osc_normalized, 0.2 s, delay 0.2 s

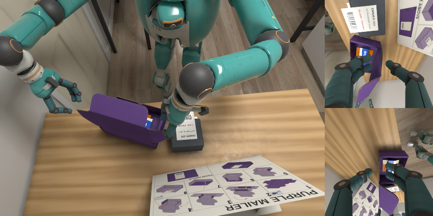R 624 -184 228, 5 28 -96, -100 -2 -5, 29, tips 0 -24 145, 12 22 147, -12 22 146. L 606 143 228, 13 -30 -95, 97 23 6, 30, tips 0 24 145, 12 -23 146, -12 -23 147. Base. Camera 809 241 789, -40 -20 -89, -30 95 -8

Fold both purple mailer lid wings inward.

[0.013, 0.043, -0.153, -0.002, -0.001, -0.014, 0.76, 0.000, 0.051, -0.015, 0.000, -0.037, -0.009, 0.000, -0.040, -0.008, 0.024, -0.041, -0.152, 0.000, 0.000, 0.000, 0.76, 0.000, -0.051, -0.022, 0.000, 0.032, -0.015, 0.000, 0.041, -0.015, 0.000, 0.000, 0.000]
